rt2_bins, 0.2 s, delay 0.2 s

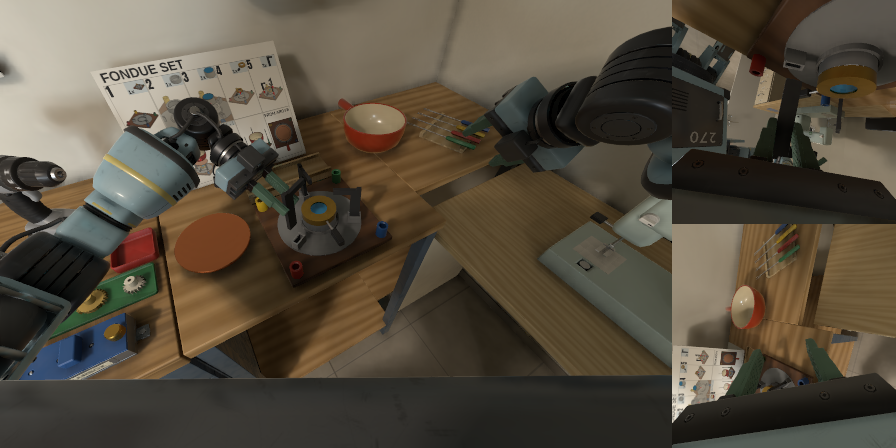R 533 -253 240, 69 9 -72, -46 -71 -53, 59. L 498 90 136, -45 -73 -51, 85 -53 1, 21. Base. Camera 155 -1 494, 63 0 -77, -1 -100 0

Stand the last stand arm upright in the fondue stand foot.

0 128 128 128 128 128 128 117 127 128 127 128 129 128 226 128 128 128
